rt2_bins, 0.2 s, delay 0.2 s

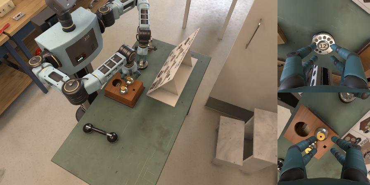R 367 85 1015, -8 7 -99, 62 78 0, 37, tips 19 -26 131, 19 27 131, -19 27 131, -19 -27 131. L 292 278 930, -10 -8 -99, 58 -81 1, 34, tips 18 25 131, 19 -25 131, -19 -25 131, -19 25 131. Base. Camera 877 -399 1953, -36 39 -85, 78 62 -5

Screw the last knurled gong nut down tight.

0 128 128 116 126 124 147 172 128 128 128 128 128 128 128 128 128 128 128 128 128 128 128 128 128 128 176 128 128 128 128 128 128 128 128 128 128 128 128 128 128 128
